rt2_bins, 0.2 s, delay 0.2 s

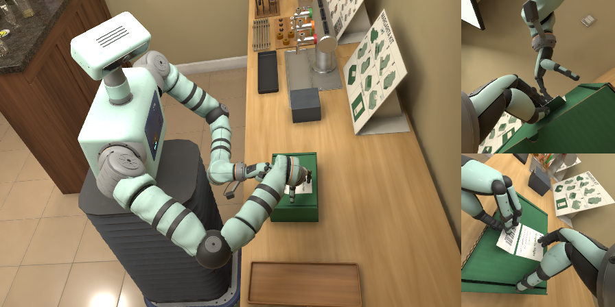R 511 -109 98, -4 -8 -100, 50 86 -9, 81, tips 12 -8 104, 18 87 105, 3 87 105. L 455 -64 98, 80 -16 -58, -59 -5 -81, 0, tips 15 -25 103, 19 -34 102, 4 -36 104. Base. Camera 511 -917 1116, -15 69 -71, 98 4 -18

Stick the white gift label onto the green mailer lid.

0 128 128 125 128 128 128 0 128 128 128 128 128 128 128 128 128 128 128 128 128 128 128 255 128 128 128 128 128 128 128 128 128 128 128 128
